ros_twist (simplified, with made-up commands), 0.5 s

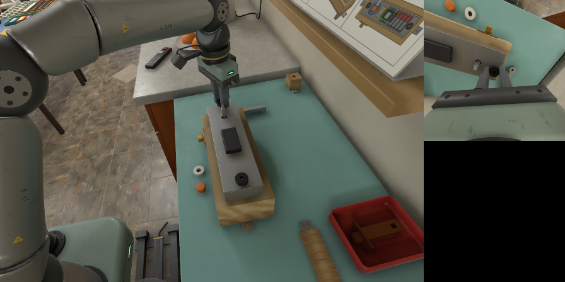R 466 344 138, 0 0 -100, -40 91 0, 22. Camera 423 -174 524, 0 70 -71, 98 -13 -13

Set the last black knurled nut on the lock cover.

twist: {linear: {x: -0.001, y: 0.000, z: -0.004}, angular: {x: 0.00, y: 0.00, z: -0.64}}
gripper: {position: 0.000}
